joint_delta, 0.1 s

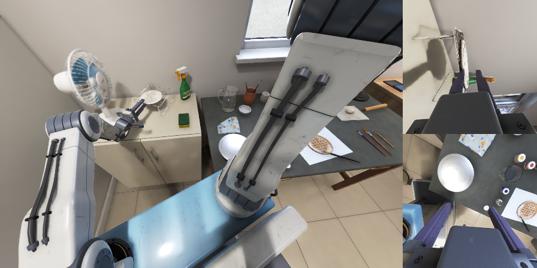R joints 61 -1 116 0 66 -61, 430 -456 1091, 0 0 -100, 0 -100 0, 80. L joints -6 75 73 136 66 -69, 955 -42 910, 70 -71 0, 0 0 100, 24. Torso joints 693. Camera 226 -36 1428, 55 -30 -78, -48 -88 0

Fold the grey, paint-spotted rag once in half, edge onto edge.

R420506539438430611500 L520454581490531481516
